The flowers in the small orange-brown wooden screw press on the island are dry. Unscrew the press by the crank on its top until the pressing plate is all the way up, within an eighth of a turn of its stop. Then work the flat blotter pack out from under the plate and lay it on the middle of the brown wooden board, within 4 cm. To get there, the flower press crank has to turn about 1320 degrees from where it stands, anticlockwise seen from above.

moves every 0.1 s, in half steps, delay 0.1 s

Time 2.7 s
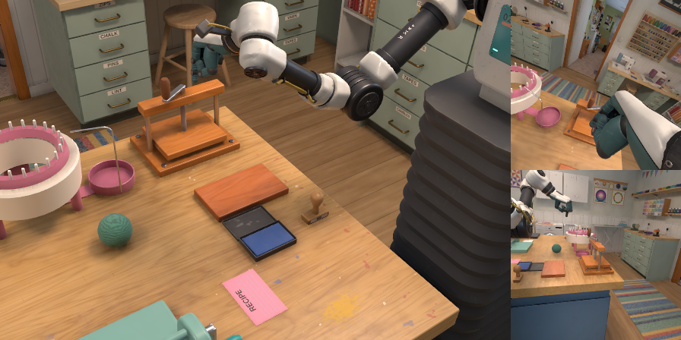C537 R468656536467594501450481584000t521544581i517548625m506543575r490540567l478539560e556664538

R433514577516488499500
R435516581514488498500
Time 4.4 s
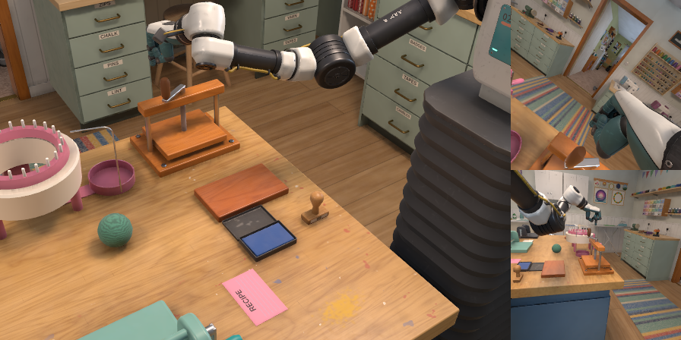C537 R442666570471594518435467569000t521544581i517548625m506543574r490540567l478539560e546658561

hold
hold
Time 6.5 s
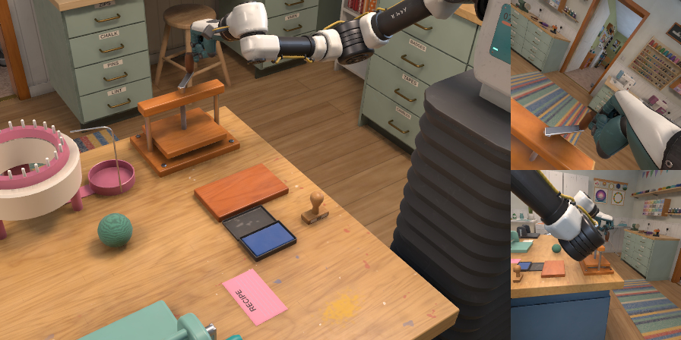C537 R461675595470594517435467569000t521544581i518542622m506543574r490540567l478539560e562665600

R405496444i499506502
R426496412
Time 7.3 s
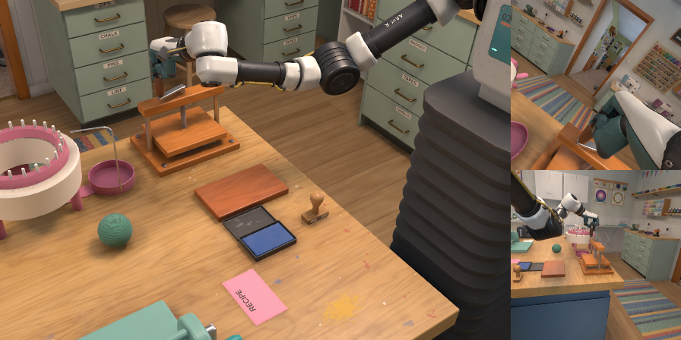C537 R447675564470594517436467569000t521544581i517551625m506543574r490540567l478539560e553666559

R614498495
R609498534i500499500
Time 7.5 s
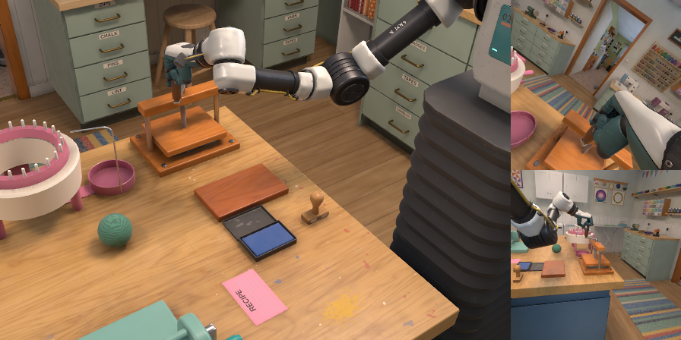C537 R455675561470594517436466569000t521544581i517551625m506543574r490540567l478539560e556670560

R591498565
R563496592i500498499
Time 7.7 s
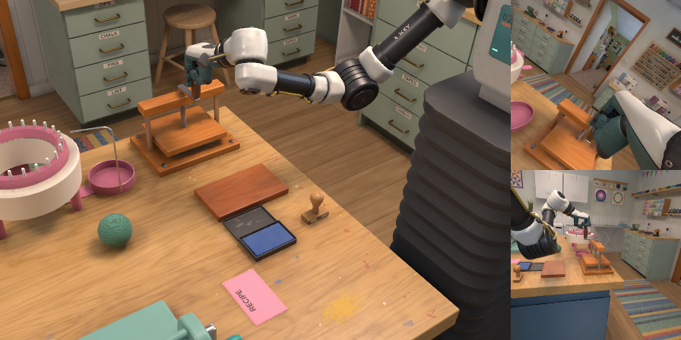C537 R468675565469594517436466569000t521544581i517550625m506543574r490540567l478539560e565677572

R533496607
R496496609i500498500
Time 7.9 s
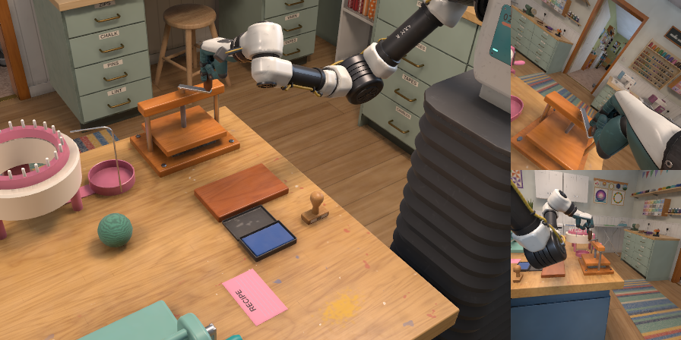C537 R474675575469594517436467569000t521544581i517548624m506543574r490540567l478539560e568675587

R463494602
R430494580i499500500
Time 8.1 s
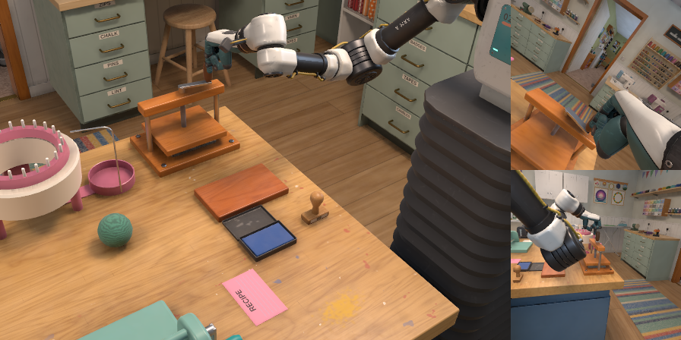C537 R473675583470594517435467569000t521544581i518546624m506543574r490540567l478539560e568672595

R408494556i499503501
R394496518i499503501
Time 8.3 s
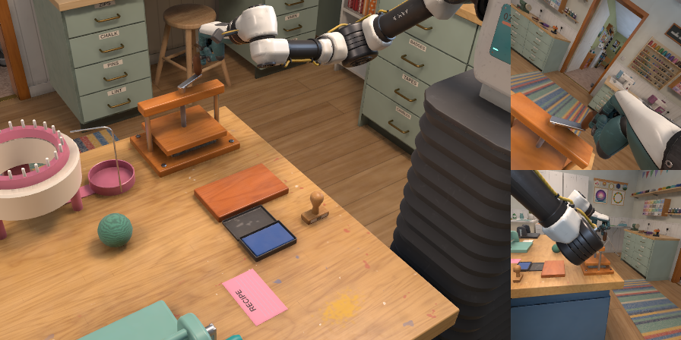C537 R467675593470594517435467569000t521544581i518545623m506543574r490540567l478539560e565666602

R392496484
R401496446i499504501
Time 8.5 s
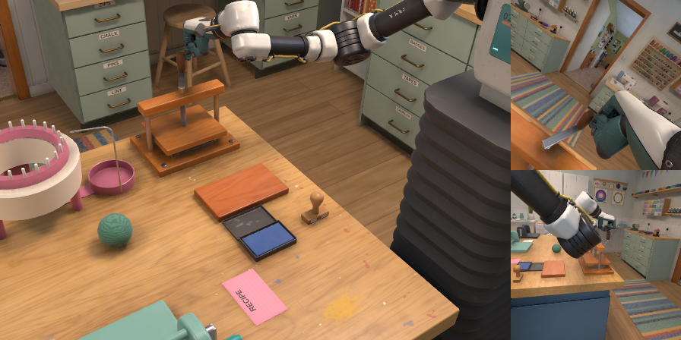C537 R454675596471594517435468569000t521544581i518546624m506543574r490540567l478539560e555664589

R419496417502500501500i499505501
R452496394
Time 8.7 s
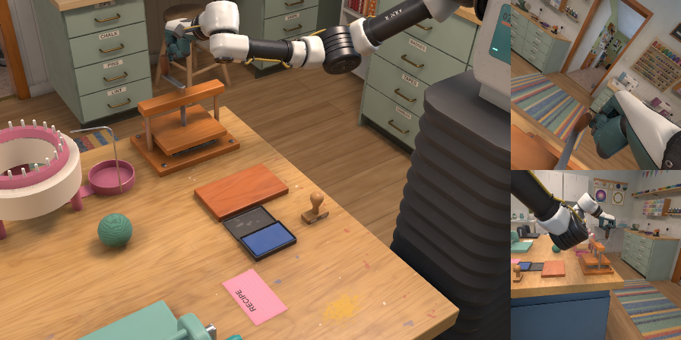C537 R446675592471594517436468569000t521544581i517546624m506543574r490540567l478539560e552663583

R486496385i499505502
R525496389i500499500
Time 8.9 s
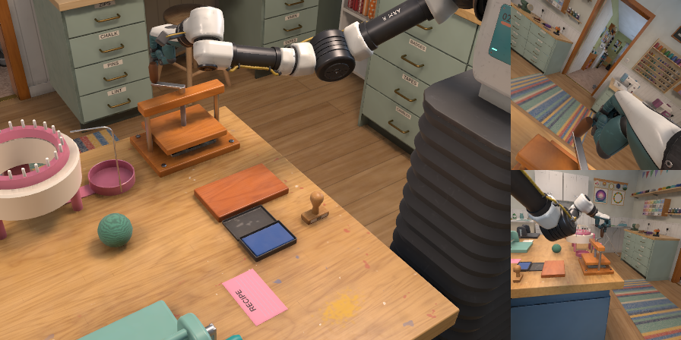C537 R440675582471594517435468569000t521544581i517551625m506543574r490540567l478539560e547660570

R559494402
R588496429i501492498
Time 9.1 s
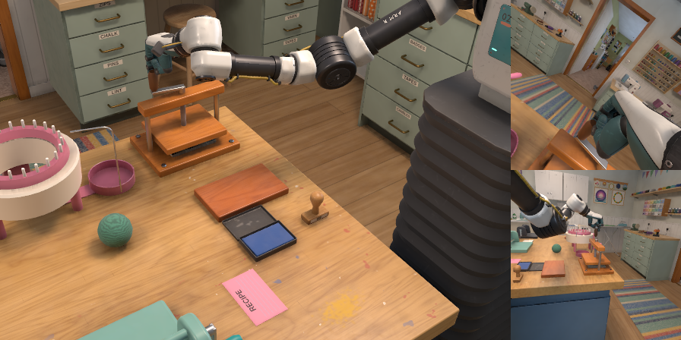C537 R442675568471594517436467569000t521544581i516555626m506543574r490540567l478539560e549663560

R608498456i501492498
R614498495
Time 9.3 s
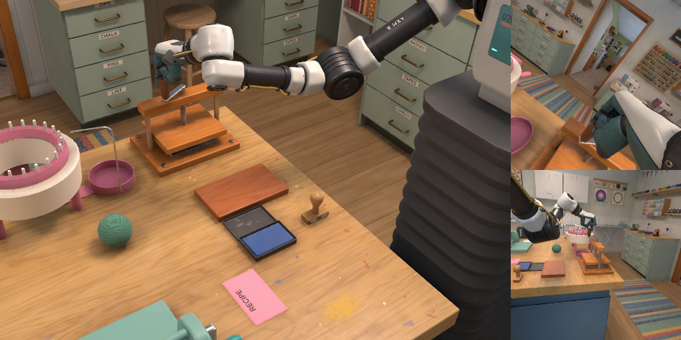C537 R452675561470594517436467569000t521544581i516553626m506543574r490540567l478539560e556669560

R608498529i500496498
R591498563i501496498
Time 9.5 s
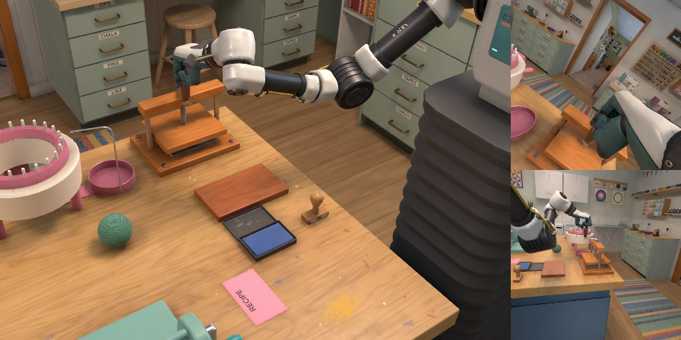C537 R460675561470594517436467569000t521544581i517551625m506543574r490540567l478539560e559673562

R570496587i500496499
R537496605i499502501
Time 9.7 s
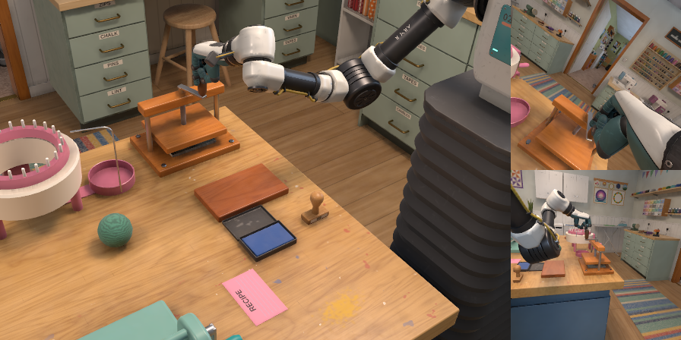C537 R471675569470594517436467569000t521544581i517547624m506543574r490540567l478539560e566677578

R503496610i499502501
R465496604i500501500
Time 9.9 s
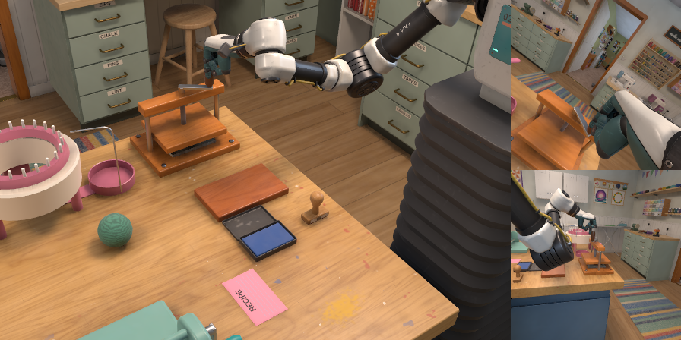C537 R474675580470594517436467569000t521544581i518546624m506543574r490540567l478539560e568673594

R437494585
R411494556i500501500
